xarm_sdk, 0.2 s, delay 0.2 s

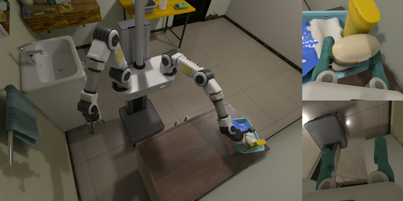R 269 -399 957, 0 0 -100, 0 -100 0, 72. L 715 379 902, 56 66 -50, 76 -65 0, 61. Camera 696 -326 1741, -48 30 -83, 43 90 7
right.set_servo_cartesian([268.6, -399.2, 957.4, -179.9, 0.1, 0.1])
right.set_gripper_position(850)
left.set_servo_cartesian([714.9, 379.1, 902.0, -179.9, -60.2, 49.7])
left.set_gripper_position(725)

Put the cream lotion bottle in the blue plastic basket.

right.set_servo_cartesian([268.6, -399.3, 957.4, -179.9, 0.1, 0.1])
left.set_servo_cartesian([714.6, 378.1, 898.7, -180.0, -60.0, 49.8])
left.set_gripper_position(850)
